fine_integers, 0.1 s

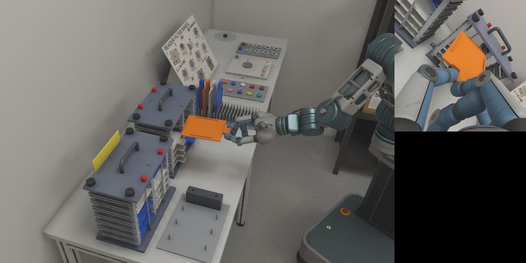R 622 -384 207, 49 -79 -36, -83 -56 9, 22, tips 0 -17 159, -7 0 144, 0 24 157, 23 0 99. Base. Camera 1333 257 951, -52 -59 -62, -75 66 1
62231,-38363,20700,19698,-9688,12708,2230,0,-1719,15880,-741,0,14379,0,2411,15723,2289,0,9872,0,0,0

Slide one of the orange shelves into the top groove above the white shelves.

63312,-39509,20706,19070,-10613,13551,732,0,-325,15181,-86,0,14974,0,392,14718,2318,0,9830,3,-3,-3
